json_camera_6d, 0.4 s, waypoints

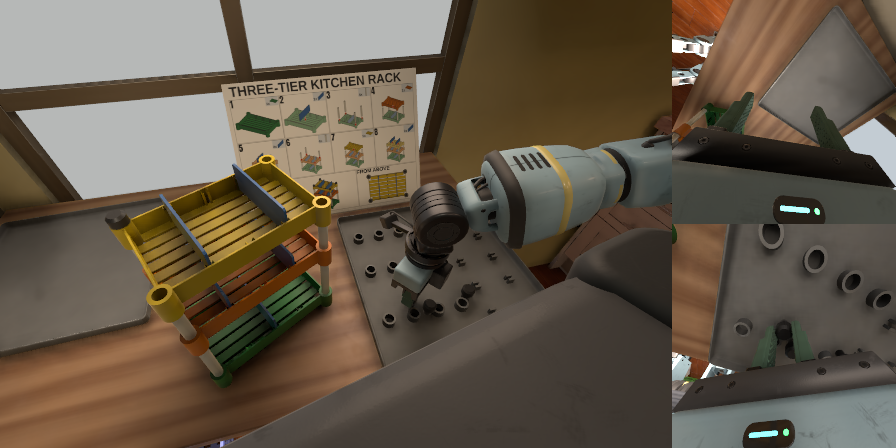R 143 133 581, 0 70 71, 63 -55 54, 22. L -509 30 349, 0 70 72, -67 -53 52, 80. Base. Camera 544, 0 -70 -71
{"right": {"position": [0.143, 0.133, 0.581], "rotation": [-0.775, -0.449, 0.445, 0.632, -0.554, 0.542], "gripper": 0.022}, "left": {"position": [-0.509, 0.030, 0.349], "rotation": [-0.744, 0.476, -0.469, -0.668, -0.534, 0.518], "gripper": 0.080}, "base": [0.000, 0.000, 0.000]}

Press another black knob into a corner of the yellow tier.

{"right": {"position": [0.142, 0.116, 0.564], "rotation": [-0.775, -0.450, 0.445, 0.632, -0.553, 0.542], "gripper": 0.001}, "left": {"position": [-0.509, 0.030, 0.349], "rotation": [-0.744, 0.476, -0.469, -0.668, -0.534, 0.518], "gripper": 0.080}, "base": [0.000, 0.000, 0.000]}
